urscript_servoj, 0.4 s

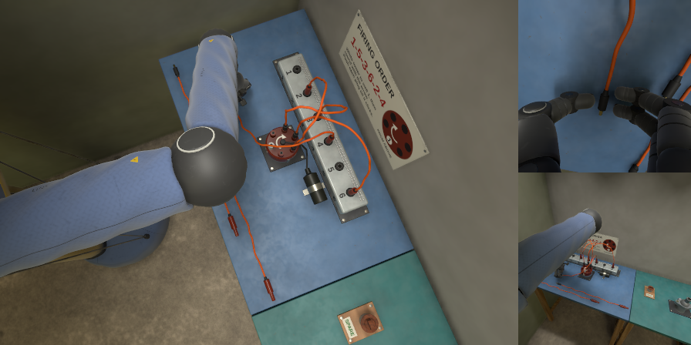R joints 93 14 -128 88 -52 5 -23, 782 -25 15, -1 3 -100, -99 -13 0, 28, tips 0 -26 159, 15 24 160, -15 24 160. Torso joints 899. Base. Camera 651 -467 1121, 9 15 -98, 87 -48 0
servoj([1.6233, 0.2410, -2.2344, 1.5274, -0.8990, 0.0854, -0.4030])
rq_move(208)
set_thumb([0.000, -0.026, 0.159])
set_index([0.015, 0.024, 0.160])
set_middle([-0.015, 0.024, 0.160])
set_torso([0.899])
set_base([0.000, 0.000, 0.0000])

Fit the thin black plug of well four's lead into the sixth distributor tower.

servoj([1.6057, 0.2385, -2.2372, 1.5150, -0.8905, 0.0746, -0.4078])
set_thumb([0.000, -0.027, 0.159])
set_index([0.015, 0.024, 0.159])
set_middle([-0.015, 0.025, 0.160])
set_base([0.000, 0.000, -0.0009])
